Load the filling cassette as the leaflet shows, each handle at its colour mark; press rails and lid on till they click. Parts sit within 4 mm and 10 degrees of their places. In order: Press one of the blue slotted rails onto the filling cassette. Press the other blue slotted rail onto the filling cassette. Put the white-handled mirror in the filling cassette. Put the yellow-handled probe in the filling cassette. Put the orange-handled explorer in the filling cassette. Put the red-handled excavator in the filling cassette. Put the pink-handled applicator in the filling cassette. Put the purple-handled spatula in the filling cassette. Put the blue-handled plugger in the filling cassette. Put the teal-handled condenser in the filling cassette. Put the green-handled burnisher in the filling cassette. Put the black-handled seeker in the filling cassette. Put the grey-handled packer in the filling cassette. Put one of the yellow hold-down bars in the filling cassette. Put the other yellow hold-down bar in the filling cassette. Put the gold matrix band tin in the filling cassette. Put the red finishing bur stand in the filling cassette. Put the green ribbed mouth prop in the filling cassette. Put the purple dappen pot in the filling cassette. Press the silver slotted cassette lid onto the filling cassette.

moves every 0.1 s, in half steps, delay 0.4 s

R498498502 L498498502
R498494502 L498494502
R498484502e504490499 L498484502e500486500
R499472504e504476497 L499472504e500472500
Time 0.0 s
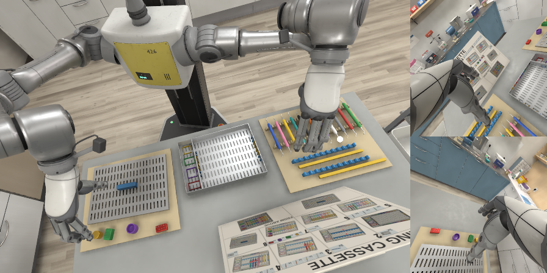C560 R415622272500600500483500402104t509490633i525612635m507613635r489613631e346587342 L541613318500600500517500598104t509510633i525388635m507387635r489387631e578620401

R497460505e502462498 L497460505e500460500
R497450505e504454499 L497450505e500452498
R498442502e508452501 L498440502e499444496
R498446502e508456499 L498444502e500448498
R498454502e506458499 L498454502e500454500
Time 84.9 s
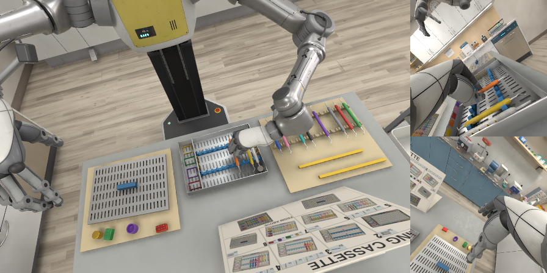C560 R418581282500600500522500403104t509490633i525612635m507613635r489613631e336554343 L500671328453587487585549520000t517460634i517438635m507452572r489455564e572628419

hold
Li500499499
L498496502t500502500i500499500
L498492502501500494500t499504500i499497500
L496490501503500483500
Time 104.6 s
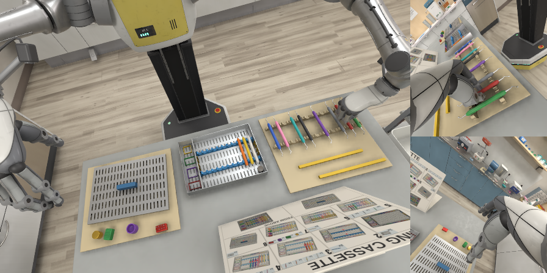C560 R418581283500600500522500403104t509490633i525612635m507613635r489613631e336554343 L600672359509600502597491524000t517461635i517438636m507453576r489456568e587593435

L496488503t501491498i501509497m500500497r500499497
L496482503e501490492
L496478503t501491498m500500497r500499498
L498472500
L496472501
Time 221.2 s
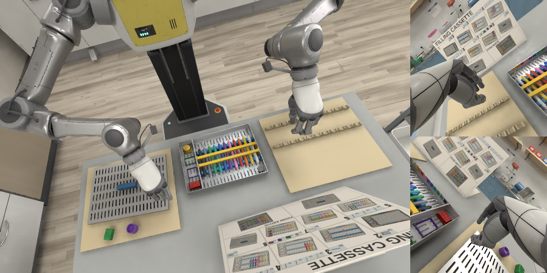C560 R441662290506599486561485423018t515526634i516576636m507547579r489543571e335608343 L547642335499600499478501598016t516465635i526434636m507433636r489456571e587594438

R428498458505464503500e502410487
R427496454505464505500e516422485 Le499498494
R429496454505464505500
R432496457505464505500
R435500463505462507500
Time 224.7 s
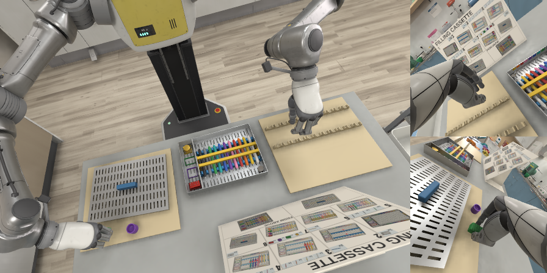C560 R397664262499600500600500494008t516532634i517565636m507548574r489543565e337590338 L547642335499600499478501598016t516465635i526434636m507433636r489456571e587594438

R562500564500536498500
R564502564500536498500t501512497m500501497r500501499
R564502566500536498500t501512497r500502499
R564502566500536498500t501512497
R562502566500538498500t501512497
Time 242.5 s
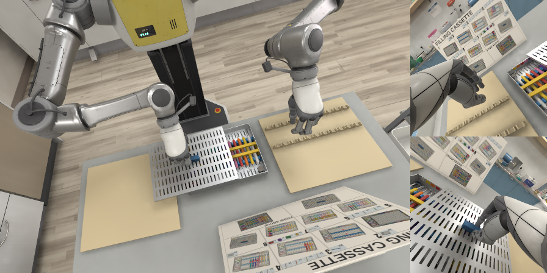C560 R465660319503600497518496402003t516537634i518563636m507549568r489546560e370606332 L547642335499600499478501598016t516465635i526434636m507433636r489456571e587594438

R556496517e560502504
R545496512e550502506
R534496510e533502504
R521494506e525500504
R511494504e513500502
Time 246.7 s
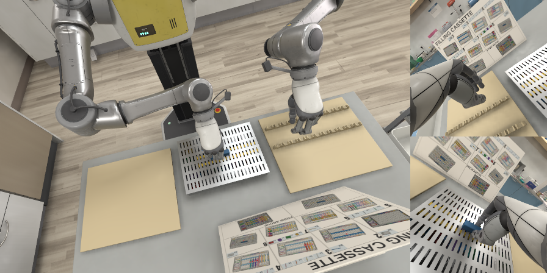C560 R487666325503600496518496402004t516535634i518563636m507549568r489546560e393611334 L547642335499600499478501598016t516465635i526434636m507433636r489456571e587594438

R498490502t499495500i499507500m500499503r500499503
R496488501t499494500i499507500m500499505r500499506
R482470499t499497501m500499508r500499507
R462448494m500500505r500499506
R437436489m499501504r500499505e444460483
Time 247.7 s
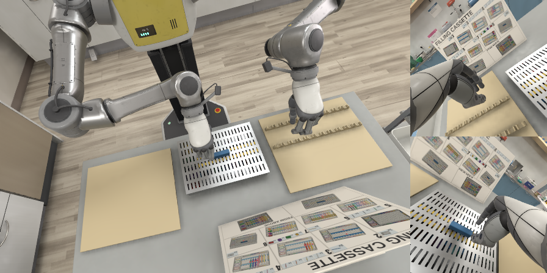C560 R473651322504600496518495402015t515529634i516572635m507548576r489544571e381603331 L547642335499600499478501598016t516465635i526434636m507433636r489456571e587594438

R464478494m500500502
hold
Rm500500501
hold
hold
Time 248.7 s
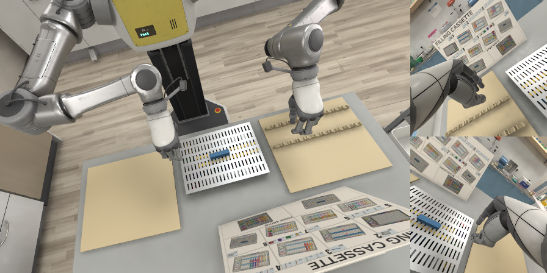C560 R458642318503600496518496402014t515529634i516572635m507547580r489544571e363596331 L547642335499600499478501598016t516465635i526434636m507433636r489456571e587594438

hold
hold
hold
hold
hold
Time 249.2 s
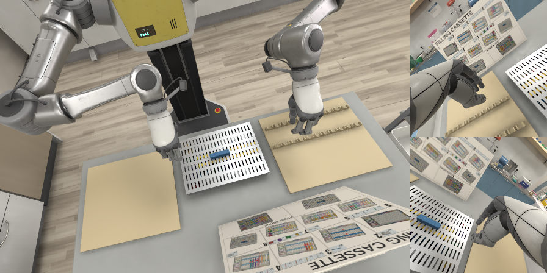C560 R458642318503600496518496402014t515529634i516572635m507547580r489544571e363596331 L547642335499600499478501598016t516465635i526434636m507433636r489456571e587594438

hold
hold
hold
hold
hold
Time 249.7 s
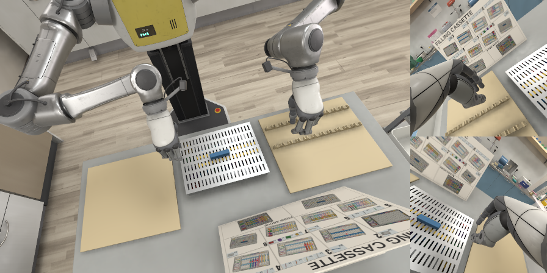C560 R458642318503600496518496402014t515529634i516572635m507547580r489544571e363596331 L547642335499600499478501598016t516465635i526434636m507433636r489456571e587594438

done
